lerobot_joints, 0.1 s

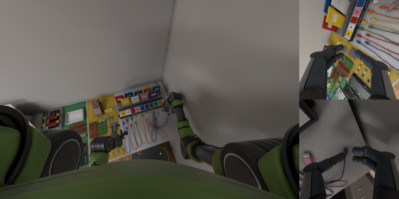R joints -8 5 80 23 -84 103, 465 -161 36, -12 -29 -95, -7 -95 30, 13, tips 0 -16 129, 12 15 130, -12 14 130. L joints 2 -54 142 14 -78 25, 258 218 203, 70 14 -70, -55 -52 -65, 25, tips 0 22 145, 12 -21 147, -12 -20 147. Torso joints 816. Base. Head 3 62. Camera 96 3 953, 47 2 -88, 5 -100 0
{"right_j1.pos": -8.2, "right_j2.pos": 5.2, "right_j3.pos": 79.5, "right_j4.pos": 22.9, "right_j5.pos": -84.4, "right_j6.pos": 103.0, "right_grip.pos": 10, "right_thumb_x.pos": 0.0, "right_thumb_y.pos": -15.7, "right_thumb_z.pos": 129.4, "right_index_x.pos": 11.5, "right_index_y.pos": 14.8, "right_index_z.pos": 130.3, "right_middle_x.pos": -11.5, "right_middle_y.pos": 14.4, "right_middle_z.pos": 130.4, "left_j1.pos": 2.4, "left_j2.pos": -53.8, "left_j3.pos": 141.8, "left_j4.pos": 13.8, "left_j5.pos": -78.1, "left_j6.pos": 24.9, "left_grip.pos": 20, "left_thumb_x.pos": 0.0, "left_thumb_y.pos": 21.9, "left_thumb_z.pos": 145.3, "left_index_x.pos": 11.5, "left_index_y.pos": -20.8, "left_index_z.pos": 146.6, "left_middle_x.pos": -11.5, "left_middle_y.pos": -20.4, "left_middle_z.pos": 146.6, "t1.pos": 815.9, "forward.pos": 0.0, "left.pos": 0.0, "turn_left.pos": 0.0, "pan.pos": 2.8, "tilt.pos": 61.9}

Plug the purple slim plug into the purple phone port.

{"right_j1.pos": -8.1, "right_j2.pos": 5.2, "right_j3.pos": 79.2, "right_j4.pos": 22.9, "right_j5.pos": -84.0, "right_j6.pos": 102.7, "right_grip.pos": 10, "right_thumb_x.pos": 0.0, "right_thumb_y.pos": -15.4, "right_thumb_z.pos": 129.9, "right_index_x.pos": 11.5, "right_index_y.pos": 14.7, "right_index_z.pos": 130.4, "right_middle_x.pos": -11.5, "right_middle_y.pos": 14.1, "right_middle_z.pos": 130.3, "left_j1.pos": 2.4, "left_j2.pos": -53.8, "left_j3.pos": 141.8, "left_j4.pos": 13.8, "left_j5.pos": -78.1, "left_j6.pos": 24.9, "left_grip.pos": 20, "left_thumb_x.pos": 0.0, "left_thumb_y.pos": 21.1, "left_thumb_z.pos": 145.6, "left_index_x.pos": 11.5, "left_index_y.pos": -20.7, "left_index_z.pos": 146.8, "left_middle_x.pos": -11.5, "left_middle_y.pos": -19.8, "left_middle_z.pos": 146.2, "t1.pos": 815.8, "forward.pos": 0.0, "left.pos": 0.0, "turn_left.pos": 0.0, "pan.pos": 2.7, "tilt.pos": 61.8}
